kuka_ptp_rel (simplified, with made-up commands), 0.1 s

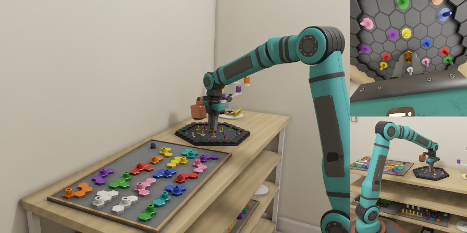R joints 46 13 101 0 65 -94, 551 -500 36, 0 0 -100, -75 67 0, 18. Camera 433 1058 511, 18 -95 -26, -98 -19 0

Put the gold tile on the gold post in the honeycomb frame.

PTP_REL {A1 -0.04, A2 -0.01, A3 0.08, A4 0.00, A5 -0.07, A6 0.04}
GRIP(0.0)
